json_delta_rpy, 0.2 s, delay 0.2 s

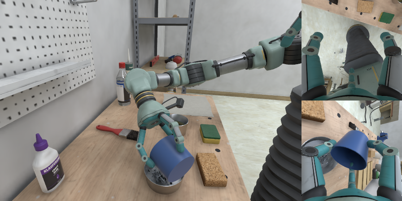R 594 -234 126, 7 83 -56, 82 27 50, 83, tips 0 -50 146, 42 25 146, -43 26 147. L 379 -55 395, 0 0 -100, 0 -100 0, 142, tips 0 82 147, 71 -41 147, -71 -41 147. Camera 808 2 415, -50 -76 -41, -84 55 1

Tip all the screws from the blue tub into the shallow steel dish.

{"right": {"position": {"x": 3.5, "y": -4.8, "z": 2.2}, "rotation": {"roll": -7.1, "pitch": -2.5, "yaw": 3.1}, "grip": 0.48}}
